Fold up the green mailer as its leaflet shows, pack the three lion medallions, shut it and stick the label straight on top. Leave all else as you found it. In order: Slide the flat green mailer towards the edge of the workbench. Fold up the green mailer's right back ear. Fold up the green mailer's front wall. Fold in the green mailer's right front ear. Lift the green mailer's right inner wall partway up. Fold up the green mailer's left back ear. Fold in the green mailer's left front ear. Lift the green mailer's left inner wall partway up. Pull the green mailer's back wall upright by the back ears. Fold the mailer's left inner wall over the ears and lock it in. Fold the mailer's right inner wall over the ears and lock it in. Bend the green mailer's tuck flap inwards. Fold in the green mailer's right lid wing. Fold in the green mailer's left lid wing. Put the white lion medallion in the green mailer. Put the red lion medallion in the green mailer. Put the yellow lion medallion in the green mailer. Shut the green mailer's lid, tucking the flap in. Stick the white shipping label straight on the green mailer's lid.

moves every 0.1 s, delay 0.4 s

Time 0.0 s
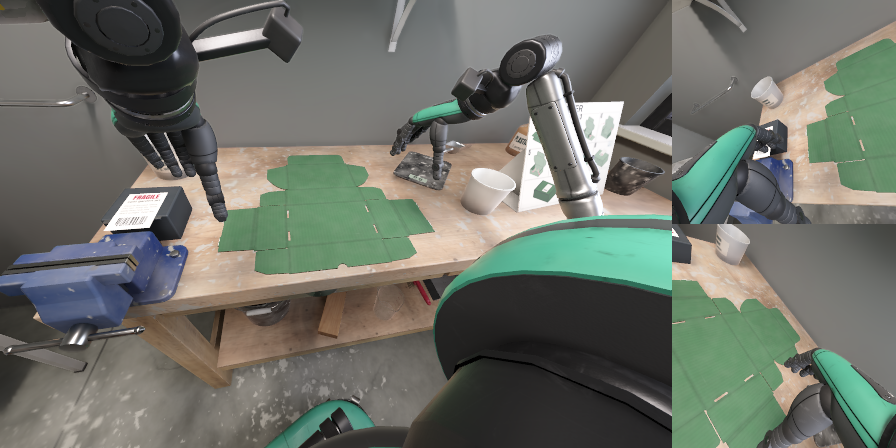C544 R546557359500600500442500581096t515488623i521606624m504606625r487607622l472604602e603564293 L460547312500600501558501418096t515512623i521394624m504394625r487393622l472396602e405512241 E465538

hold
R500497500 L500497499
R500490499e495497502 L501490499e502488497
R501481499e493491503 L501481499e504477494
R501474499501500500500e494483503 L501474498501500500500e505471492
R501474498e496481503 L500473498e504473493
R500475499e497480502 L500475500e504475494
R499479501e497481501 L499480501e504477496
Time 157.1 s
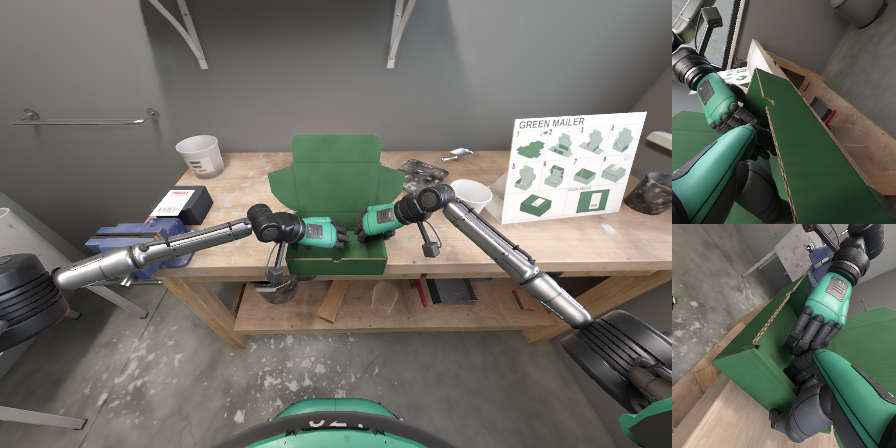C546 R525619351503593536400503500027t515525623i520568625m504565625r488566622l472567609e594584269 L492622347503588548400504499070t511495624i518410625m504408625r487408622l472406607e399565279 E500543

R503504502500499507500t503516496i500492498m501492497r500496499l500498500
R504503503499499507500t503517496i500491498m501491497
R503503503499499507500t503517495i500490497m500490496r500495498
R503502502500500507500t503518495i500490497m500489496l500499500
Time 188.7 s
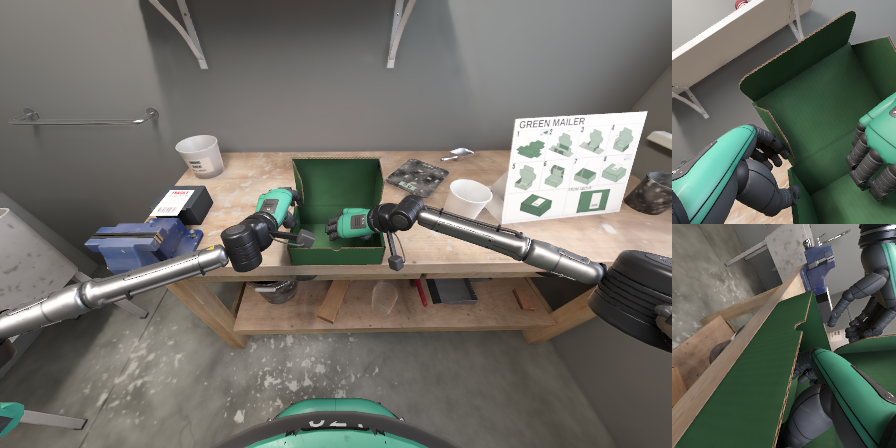C546 R508621354498587550400497501076t515502625i521592625m504593625r488592622l473592608e597566281 L472597354519582554497555417036t515478625i521425626m504429625r487428622l473426609e388566265 E500543

R501499500i495497500 L501500500
Rt498499500i496498500
hold
hold
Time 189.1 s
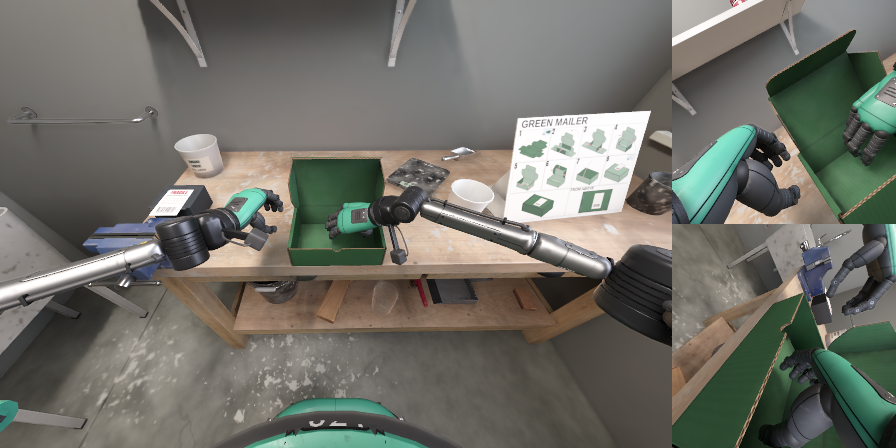C546 R508617353499588548400499501076t518503625i527596625m504593625r488592622l473592608e599563281 L464593344525587543487547413034t515478625i521428626m504429625r487428622l473426609e378554253 E500543

hold
R499499499 L500500498
L500500498
hold
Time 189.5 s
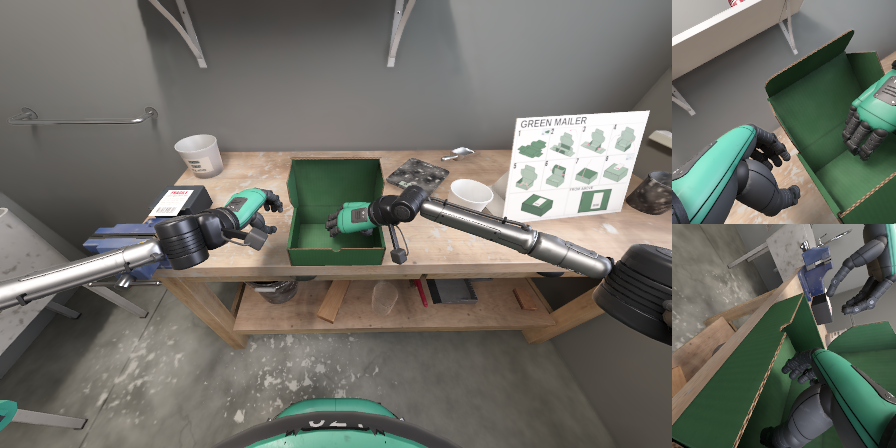C546 R508617353499588548400499501076t516501625i521593625m504593625r488592622l473592608e598563281 L463593344524587543487547413034t515478625i521429626m504429625r487428622l473426609e377554253 E500543

hold
E496499
E478493
E447484
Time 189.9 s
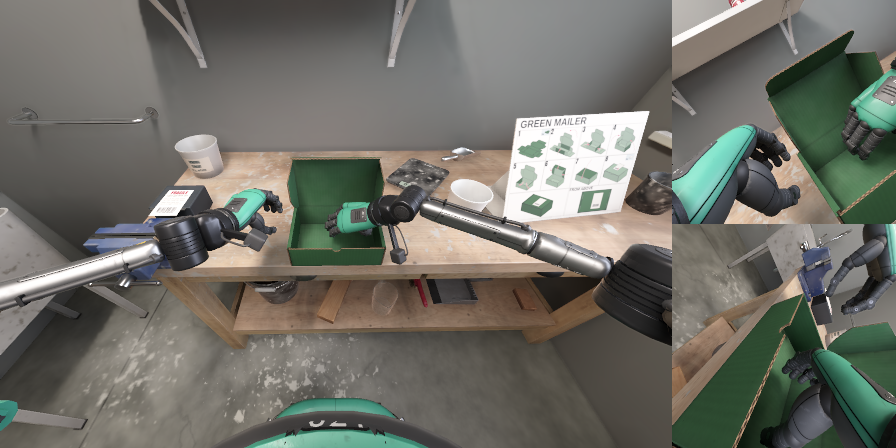C546 R508616353499588548400499500076t515501625i521593625m504593625r488592622l473592608e598563281 L463593343524587543487547413034t515478625i521429626m504429625r487428622l473426609e377554253 E500543

E412473
E385464
E373460
E378462
E398469
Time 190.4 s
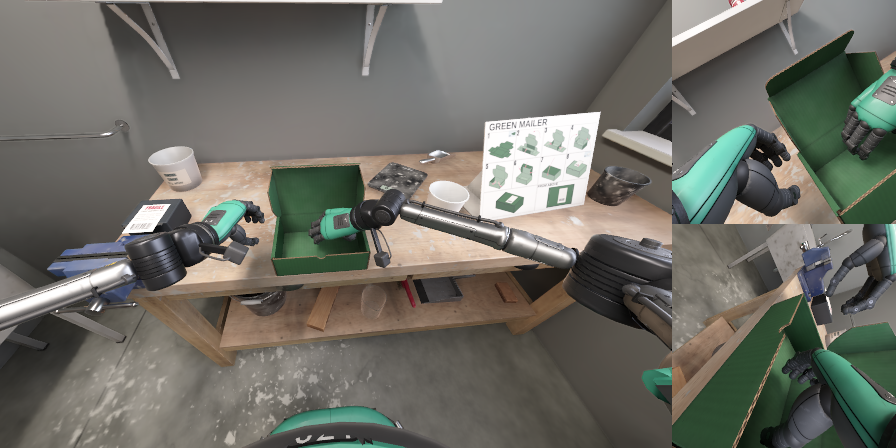C544 R492617352493588548401499488076t515501625i521593625m504593625r488592622l473592608e591564293 L449594337519587546498547412034t515478625i521429626m504429625r487428622l473426609e375554237 E492541

E432479
hold
hold
hold
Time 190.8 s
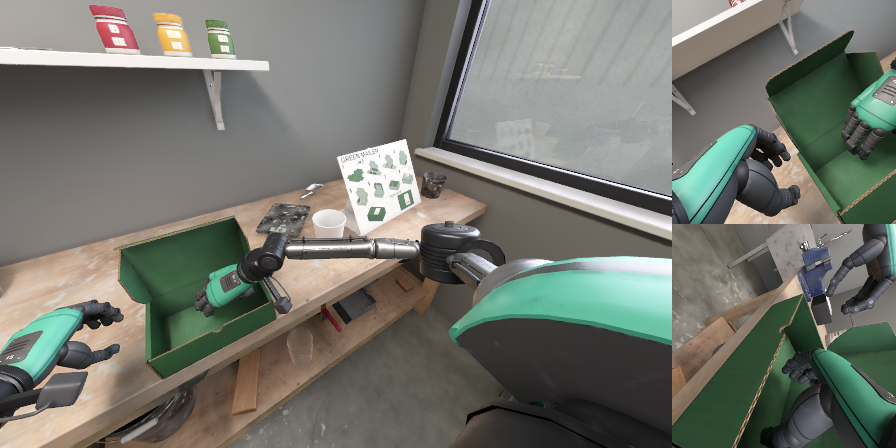C534 R431621331470588538420499440076t515501625i521593625m504593625r488592622l473592608e546568328 L401598296493587549543547423034t515478625i521429626m504429625r487428622l473426609e388558172 E462531

hold
hold
hold
R507485494503504507500 L494490499498501498500t500501500r500499500
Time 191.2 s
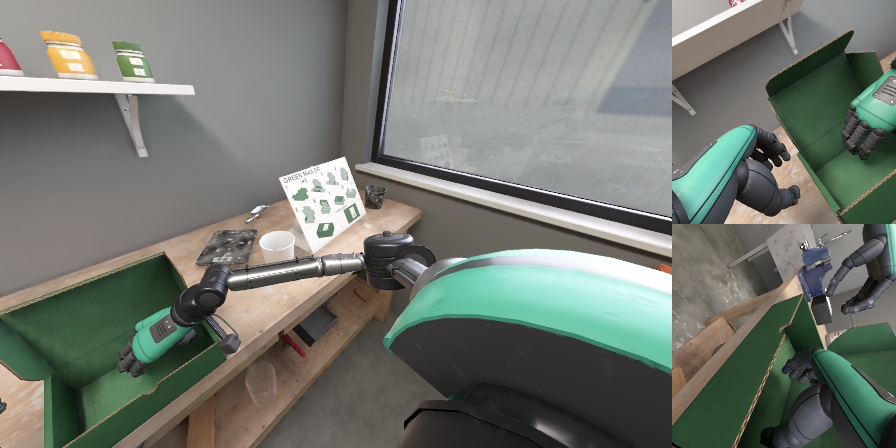C530 R414623317464588532432499427076t515501625i521593625m504593625r488592622l473592608e528570335 L391599278485587547555547431034t515478625i521429626m504429625r487428622l473426609e399560153 E452528

R514470488505507513500 L488481499496502497500t500506500i500494500m500494500r500494500l500494500
R518464487505508514500 L486476498495503497500t500512500i500488500m500488500r500488500l500489500
R519468492503509513500 L486477498495503496500t500516500i500484500m500484500r500486500l500487500
R524475504498511510500 L485477499496503496500t500516500i500485500m500485500r500485500l500489499
R530482516493512506500 L485477500496502496500
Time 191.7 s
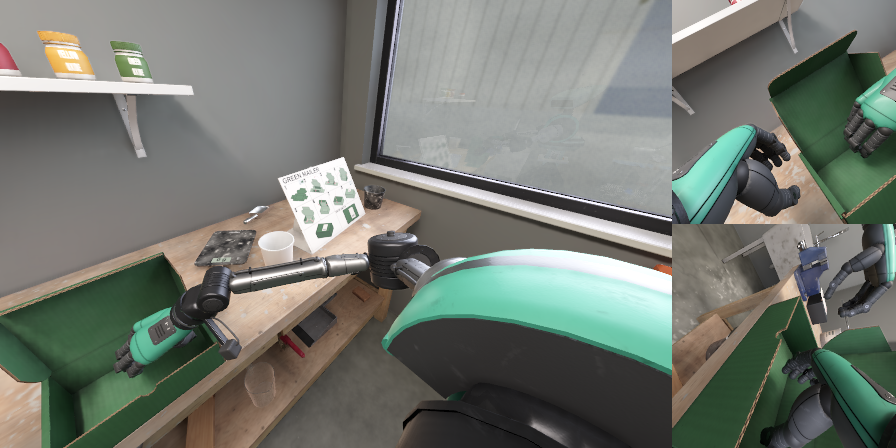C530 R416618315460584536429496429076t515501625i521593625m504593625r488592622l473592608e530569335 L389597277487588545556544430035t515478625i521428626m504428625r487428622l473426609e399559152 E452528

R534487523490513504500 L485478500496502497500l500496499e496487505
R535488526489514503500 L486478500496503497500l500497499e496488506
R533486526489514502500 L487478502496504496500
R529484526489514501500 L489479506497505496500
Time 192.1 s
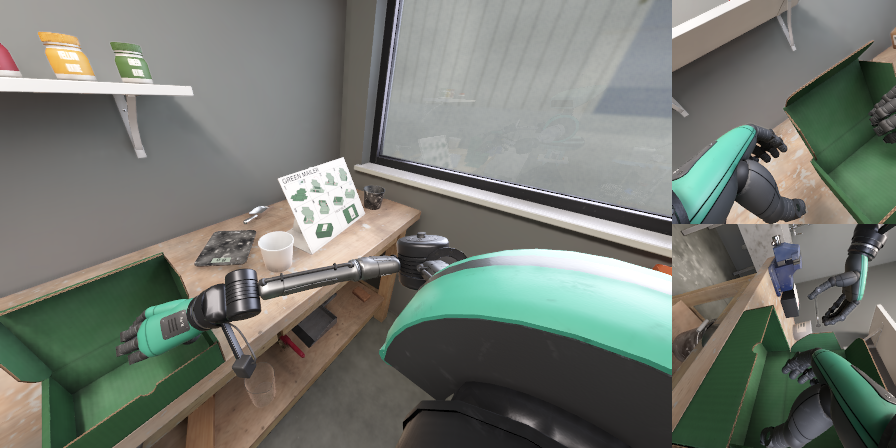C530 R425605315452576543421484441076t515501625i521593625m504593625r488592622l473592608e544570335 L382587276494592539555536424071t515496625i521410626m504410625r487410622l472410609e398553153 E452528

R523481526490516500500 L490480510498505497500
R517476525491516499500 L490479513498505497500
R515474525491516498500 L490480514498506496500
R515474526492516498500 L490480514499506496500
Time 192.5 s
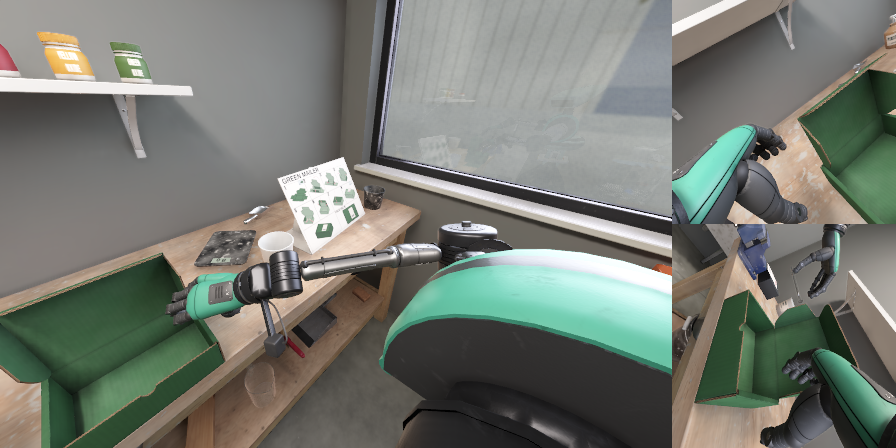C530 R438600324456580540413473459076t515501625i521593625m504593625r488592622l473592608e562562333 L377579276500594534553529420076t515499625i521408626m504408625r487407622l472407608e396549155 E452528

R511474528495516497500 L490479514499506497500
R505474532498516497500 L491480514499506497500
R497474537501515496500 L491480514499506497500
R491473542504514495500 L490480515499505497500
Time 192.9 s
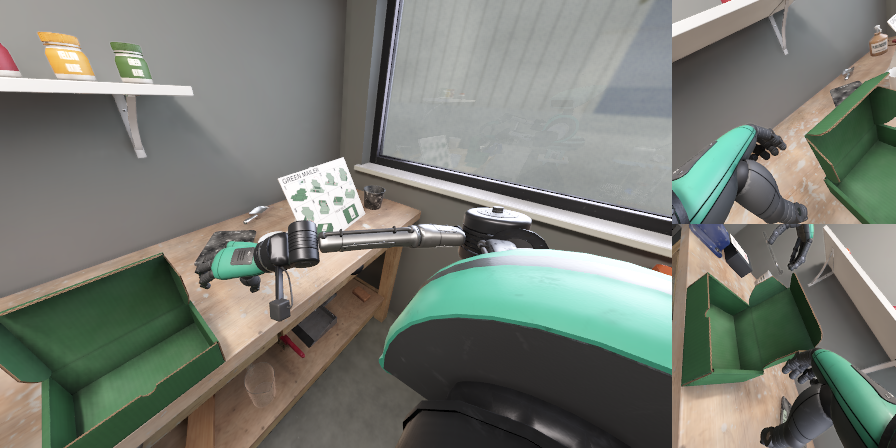C530 R448590336468587536405470488076t515501625i521593625m504593625r488592622l473592608e570553332 L373569282509595530546523414076t515499625i521408626m504408625r487407622l472406608e393548163 E452528

R488473543506513494500e466506513 L491483517499505497500
R488473543507513494500e464503512 L493486518499506497500
R488473543507513495500 L494488521500506498500
R488474543507514495500 L495490523501505498500
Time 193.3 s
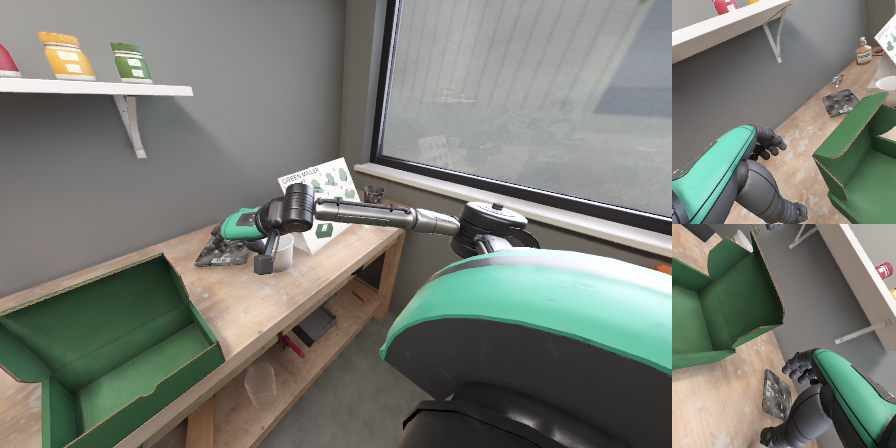C530 R450580349479589540404474509076t515501625i521593625m504593625r488592622l473592608e567552333 L370561287515595528540520410076t515499625i521408626m504408625r487407622l472406608e390546173 E452528

R488475544507514494500 L496492524500505498500
R488474544507513494500 L496493524500505498500
R488474544507513494500 L495493524501505498500
R488474544508513494500 L495492524501505498500
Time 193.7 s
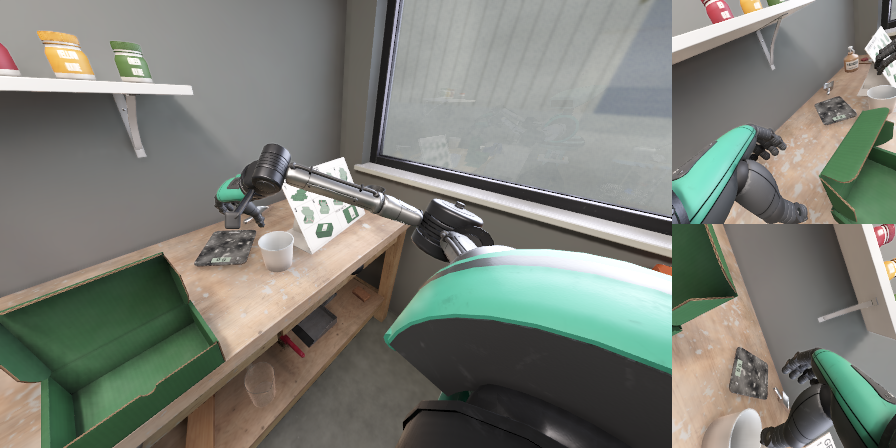C530 R445568369495587550406480526076t515501625i521593625m504593625r488592622l473592608e552554338 L367554295522594525533517407076t515499625i521408626m504408625r487407622l472406608e389544186 E452528

R488474544508513494500 L496492525500505498500
R488476542507512495500 L497493523500505498500
R493485526505508497500 L498496514501503499500
R498494509
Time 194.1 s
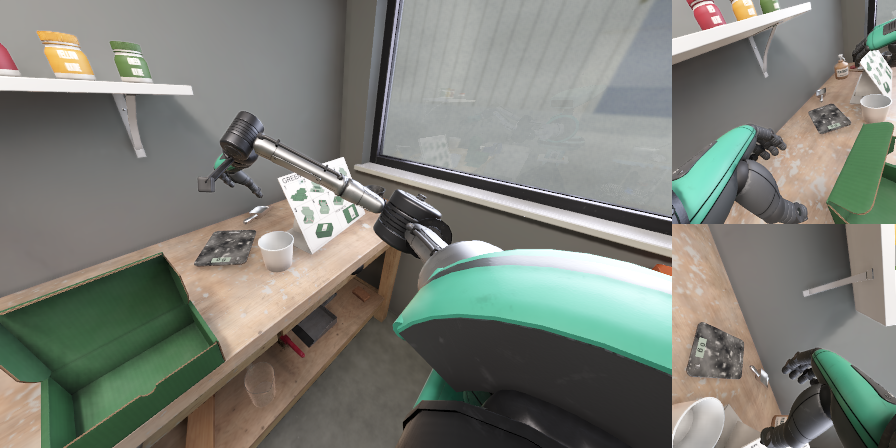C530 R440555390516581556412485546076t515501625i521593625m504593625r488592622l473592608e534551340 L365551307528593523525516404076t515499625i521408626m504408625r487407622l472406608e390542201 E452528

hold
hold
hold
hold
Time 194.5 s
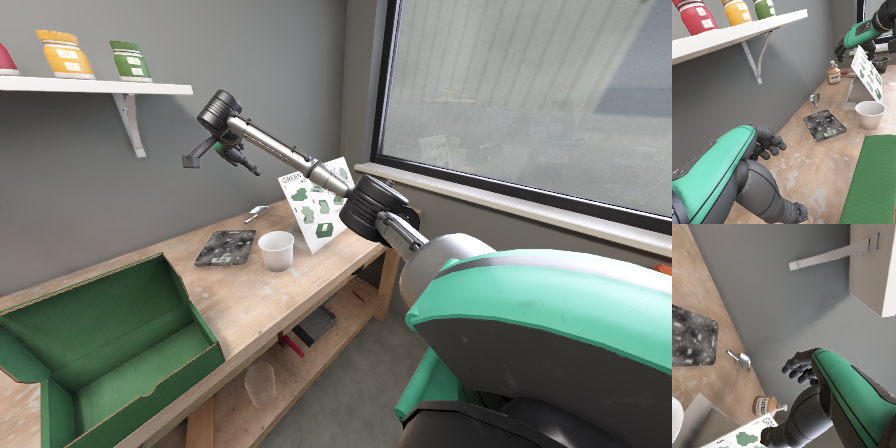C530 R437546404529576558419487557076t515501625i521593625m504593625r488592622l473592608e517544338 L364549315532592521519516403076t515499625i521408626m504408625r487407622l472406608e395537215 E452528

R499501501 L499500501
R499501501
hold
L501499500
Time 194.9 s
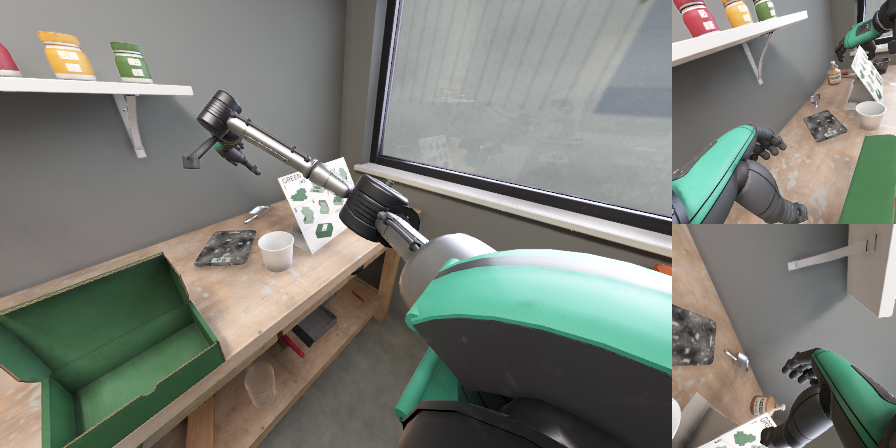C530 R437546405529575559419486557076t515501625i521593625m504593625r488592622l473592608e517544339 L364548315532592522519516403076t515499625i521408626m504408625r487407622l472406608e395537215 E452528

hold
hold
hold
Re494509498
Re490516496
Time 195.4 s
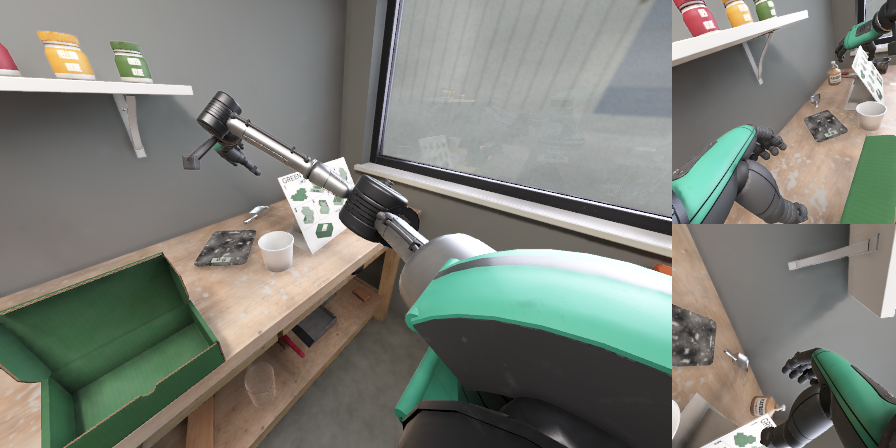C530 R437546405529575560419486557076t515501625i521593625m504593625r488592622l473592608e517544338 L364548315532592522519516403076t515499625i521408626m504408625r487407622l472406608e395537215 E452528

R500501500e488519494
Re487518493
R500501500500500499500e486517492
Re485517491
Re488514492
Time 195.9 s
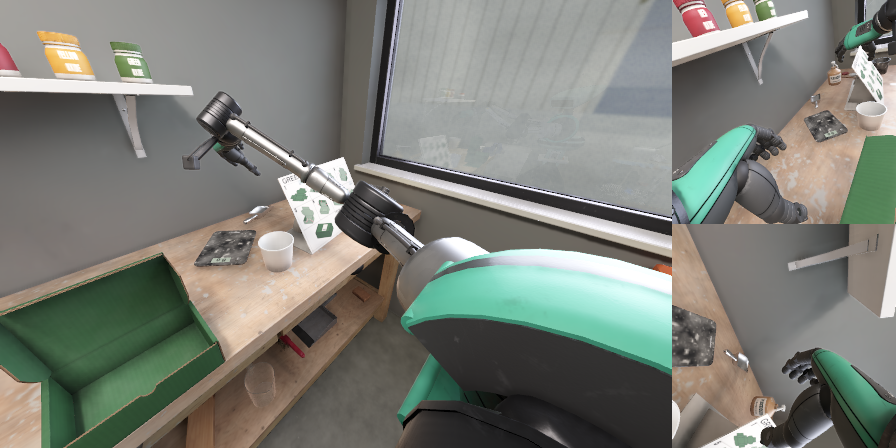C530 R437546405529575560419486557076t515501625i521593625m504593625r488592622l473592608e515548337 L364548315532592522519516403076t515499625i521408626m504408625r487407622l472406608e395537215 E452528

R500500499
hold
hold
hold
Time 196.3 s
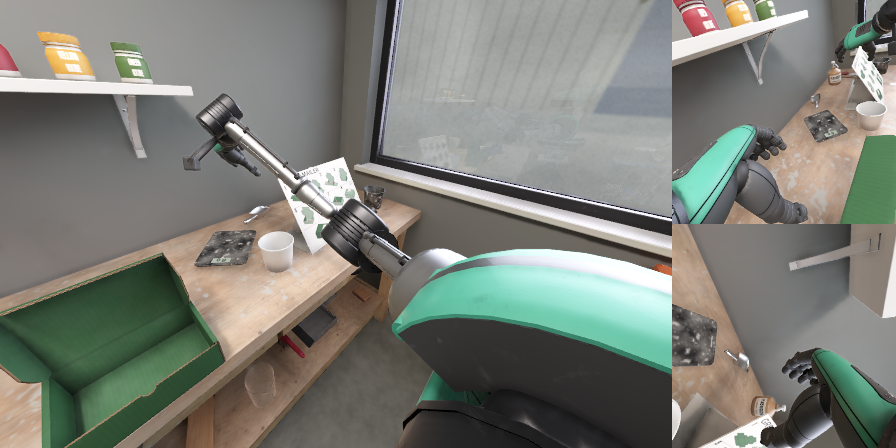C530 R437546405529575559419486557076t515501625i521593625m504593625r488592622l473592608e509556334 L364549315532592522519516403076t515499625i521408626m504408625r487407622l472406608e395537215 E452528

R522500501496499502500 L501500484500506502500
R544501502491499504500 L501500468500511504500e490505473
R554501502489499505500 L502500460500513505500
R554500500489499505500 L503499460500513504500
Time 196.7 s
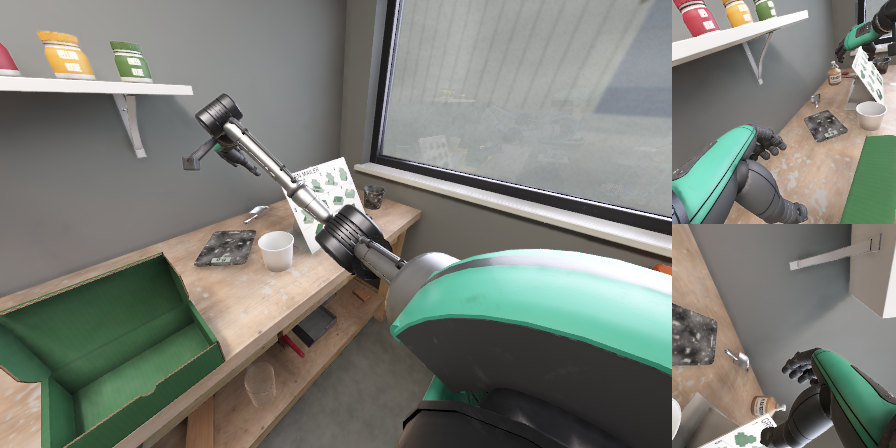C530 R437546405529575560419486557076t515501625i521593625m504593625r488592622l473592608e507557333 L364548315532592522519516403076t515499625i521408626m504408625r487407622l472406608e395537215 E452528

R553501501488499505500 L501500461501513504500
R552501502488499504500 L500500462501514504500
R552502502488499504500 L501501462500514504500
R553502502489498505500 L501500461500513504500
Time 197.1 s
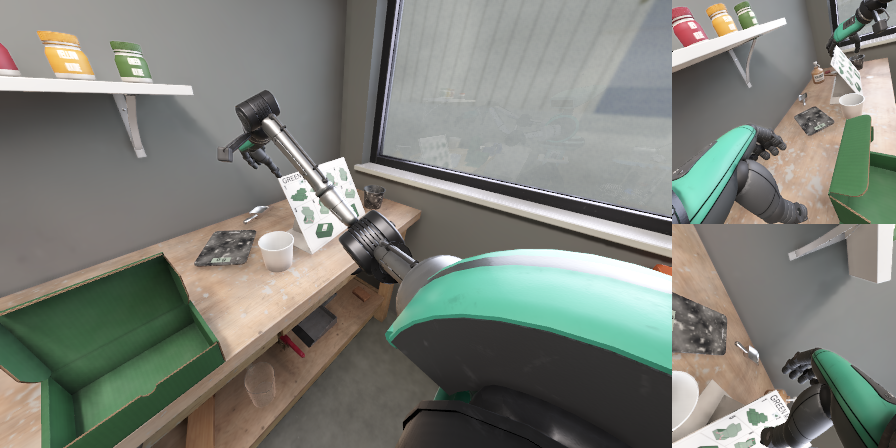C530 R454548405524583550419489557076t515501625i521593625m504593625r488592622l473592608e518561336 L364549302529594517503517402076t515499625i521408626m504408625r487407622l472406608e392538206 E452528

R553502502489498505500 L502500461500513504500
R552501502489499504500 L502500461500514504500
R552501502489499504500 L502500461500514504500e500500477
R551502502489499504500 L501501461500513504500
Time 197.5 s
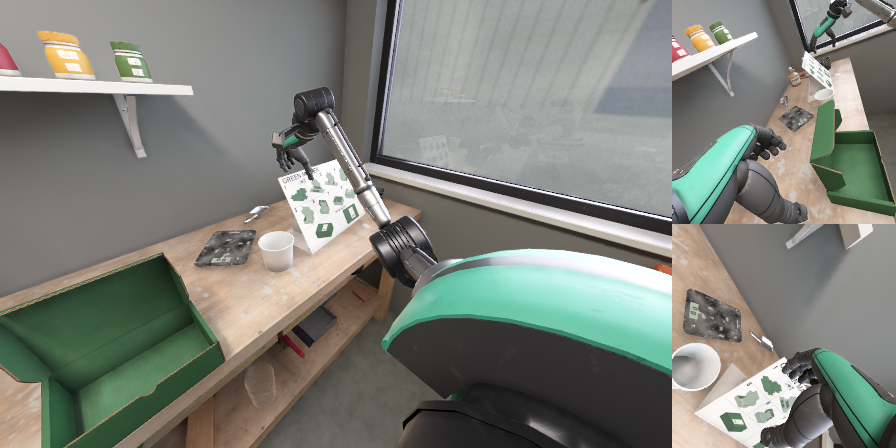C530 R476549406517592536418493557076t515501625i521593625m504593625r488592622l473592608e533564337 L364549285526596513483518403076t515499625i521408626m504408625r487407622l472406608e390542195 E452528

R551503502488499504500 L501500461500513504500
R551503502489499504500 L501500462500513504500
R551502502489499505500e532486496 L501500462500513504500
R548502502490499504500e538480494 L501501464500513504500
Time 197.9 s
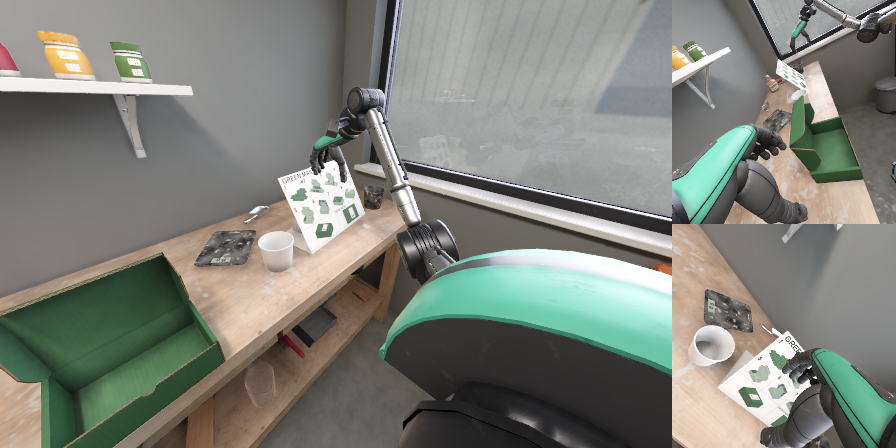C530 R499550406509597521417496555076t515501625i521593625m504593625r488592622l473592608e545564337 L365549268521597509463517409076t515499625i521408626m504408625r487407622l472406608e389543185 E452528

R531500501494499502500e524485496 L502500477500508503500
hold
hold
R498500501
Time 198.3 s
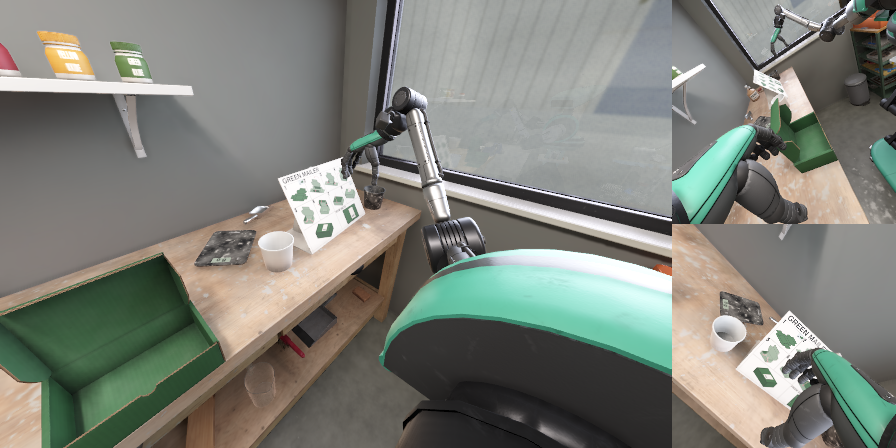C530 R521552406502600504416499554076t515501625i521593625m504593625r488592622l473592608e556561335 L365550252517598506445514418076t515499625i521408626m504408625r487407622l472406608e389544176 E452528

L499500500
hold
R502499499
L501499498
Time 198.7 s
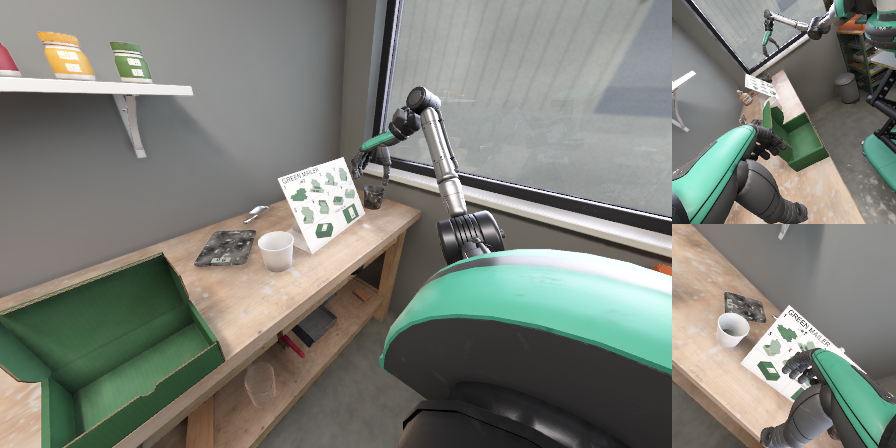C530 R526552406501600501415500553076t515501625i521593625m504593625r488592622l473592608e562557335 L365549248515599506441513420076t515499625i521408626m504408625r487407622l472406608e390544173 E452528

R500499499 L501499499
hold
hold
hold
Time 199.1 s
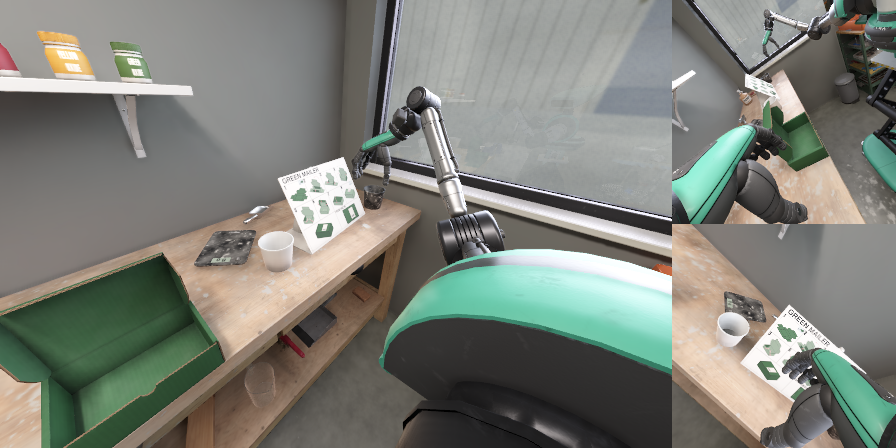C530 R526552406501600501415501553076t515501625i521593625m504593625r488592622l473592608e562557335 L365549248515599505441513420076t515499625i521408626m504408625r487407622l472406608e390544173 E452528

hold
B499497502
B499493504
B499489507
B498485509
B497481511
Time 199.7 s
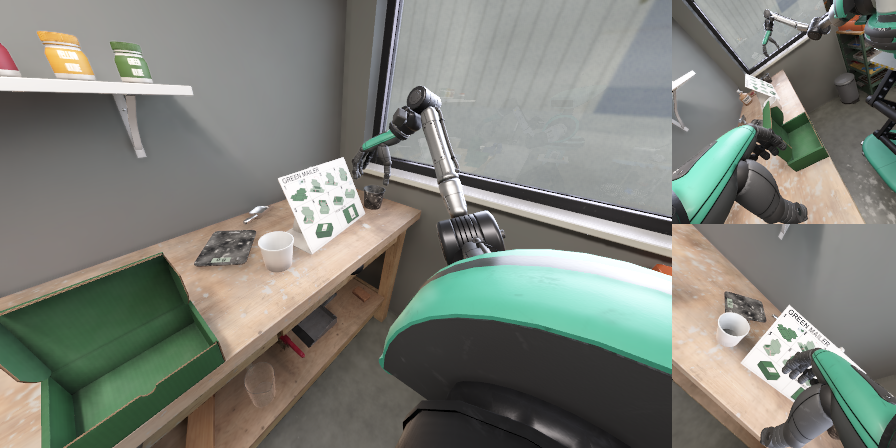C530 R526551406501600501415501553076t515501625i521593625m504593625r488592622l473592608e562557334 L365549248515599505441513420076t515499625i521408626m504408625r487407622l472406608e390544173 E452528

B497478513
L501499500 B497475515
B496472518
B495468520
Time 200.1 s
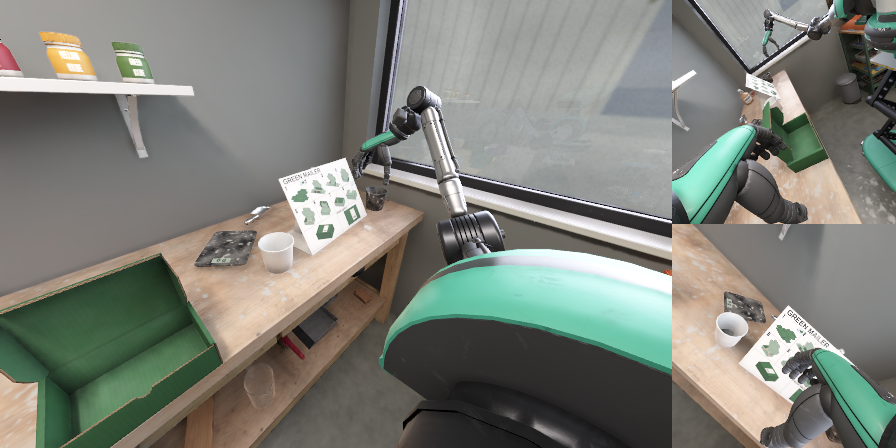C530 R526551406501600501415501553076t515501625i521593625m504593625r488592622l473592608e563557336 L365549248515599505441513420076t515499625i521408626m504408625r487407622l472406608e391544173 E452528

B495465521
B495462523
B495459525
B494457526
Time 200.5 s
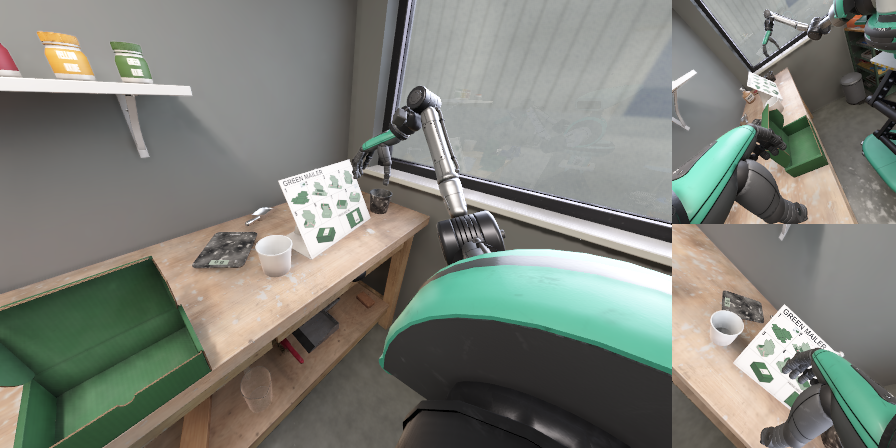C530 R526551406501600501415501553076t515501625i521593625m504593625r488592622l473592608e562557335 L365549248515599505441513420076t515499625i521408626m504408625r487407622l472406608e390544173 E452528

B494455528
B494452529
B494450530
B494449531
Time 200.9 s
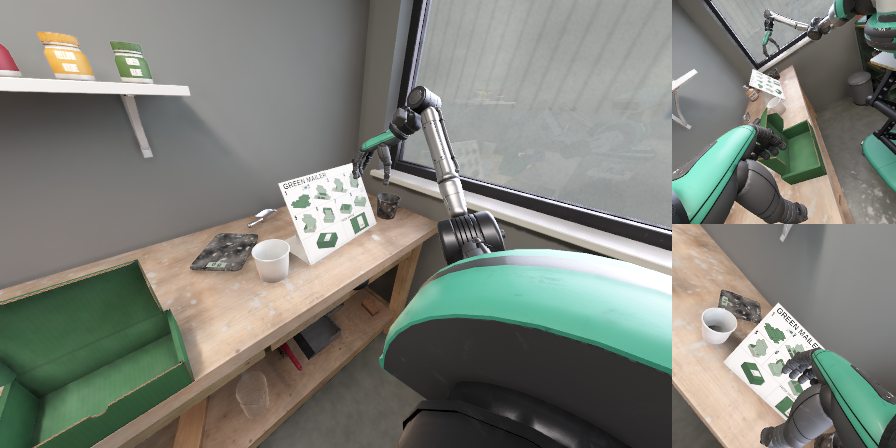C530 R526551406501600501415501553076t515501625i521593625m504593625r488592622l473592608e562557335 L365549248515599505441513420076t515499625i521408626m504408625r487407622l472406608e390544173 E452528

B494448532
R500500501 B493446533
B493445534
B493445534
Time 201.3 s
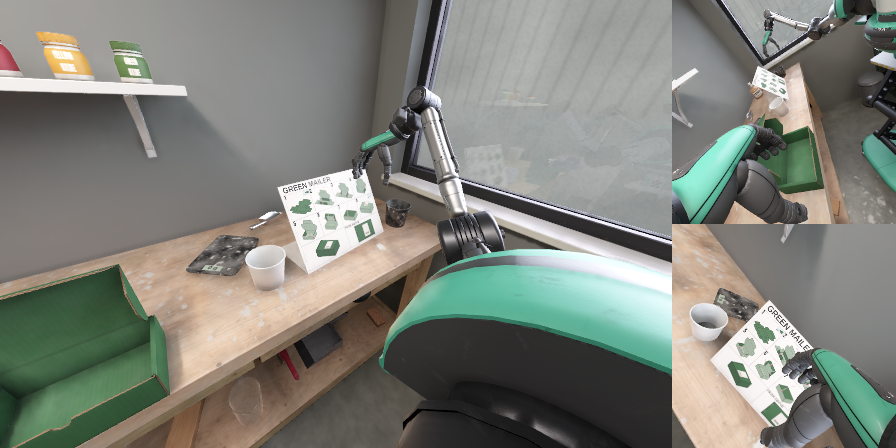C530 R526551406501600501415501553076t515501625i521593625m504593625r488592622l473592608e562557335 L365549248515599505441513420076t515499625i521408626m504408625r487407622l472406608e390544173 E452528

B493445533
B493444534
B494444534
B494445534
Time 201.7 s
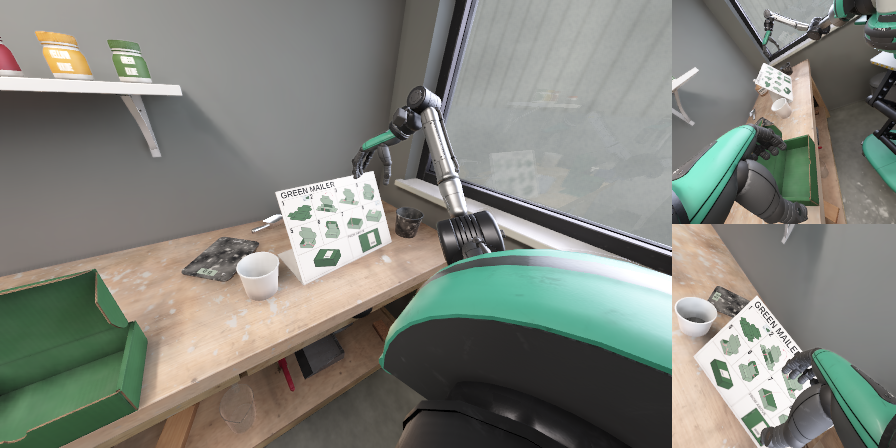C530 R526551406501600501415501553076t515501625i521593625m504593625r488592622l473592608e563557337 L365549248515599505441513420076t515499625i521408626m504408625r487407622l472406608e393544173 E452528

B493446533
B493447532
B494448531
B494450531
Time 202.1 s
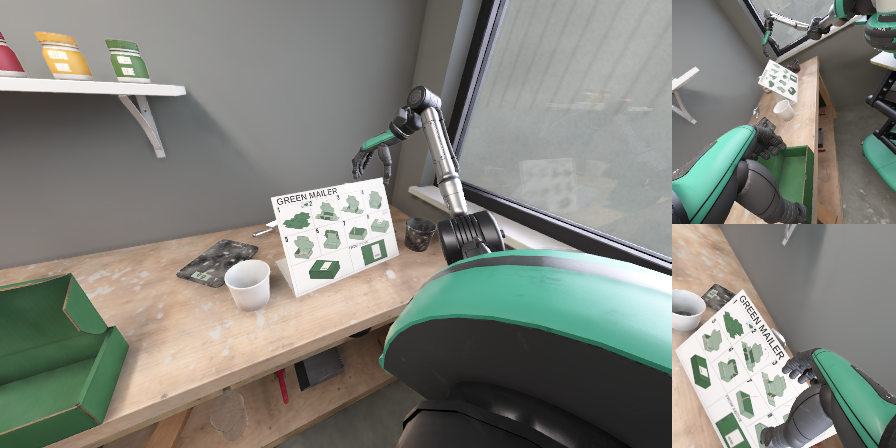C530 R526551406501600501415501553076t515501625i521593625m504593625r488592622l473592608e562557335 L365549248515599505441513420076t515499625i521408626m504408625r487407622l472406608e390544173 E452528

B494451530
B494453529
B494455527
B494458526
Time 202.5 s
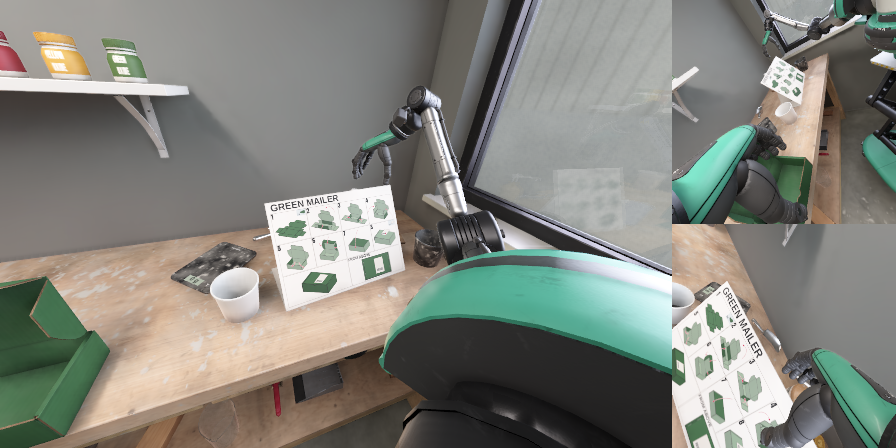C530 R526551406501600501415501553076t515501625i521593625m504593625r488592622l473592608e563557337 L365549248515599505441513420076t515499625i521408626m504408625r487407622l472406608e392544174 E452528

B495461524
B495464522
B495466520
B496469519
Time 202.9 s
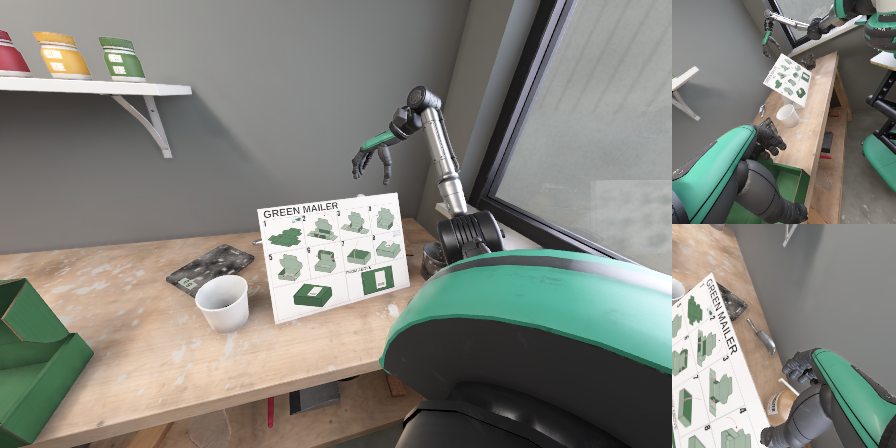C530 R526552406501600501415501553076t515501625i521593625m504593625r488592622l473592608e562557334 L365549248515599505441513420076t515499625i521408626m504408625r487407622l472406608e390544173 E452528

B497473517
B497476515
B497480512
B497483510
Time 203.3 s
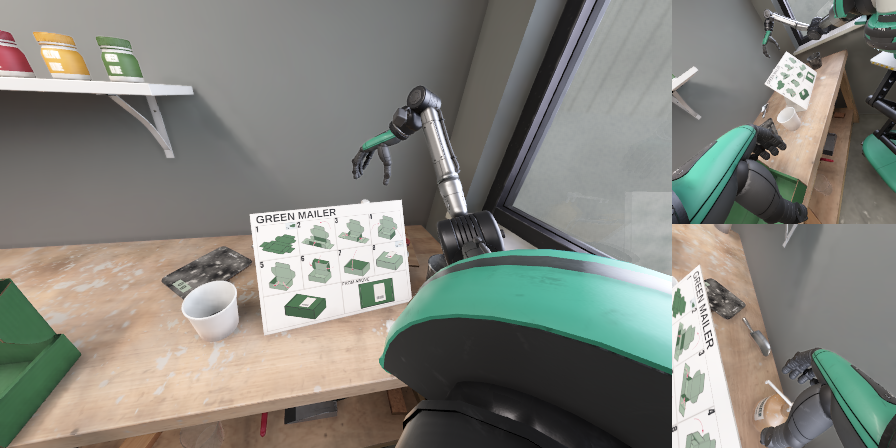C530 R526552406501600501415501553076t515501625i521593625m504593625r488592622l473592608e562557334 L365549248515599505441513420076t515499625i521408626m504408625r487407622l472406608e390544173 E452528

B498487508
B499491506
B499495503
hold
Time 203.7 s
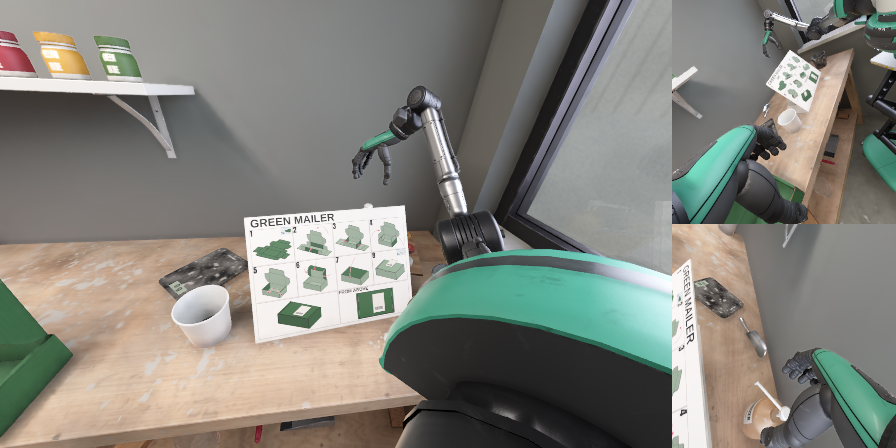C530 R526552406501600501415501553076t515501625i521593625m504593625r488592622l473592608e562557334 L365549248515599505441513420076t515499625i521408626m504408625r487407622l472406608e390544173 E452528

hold
hold
hold
hold
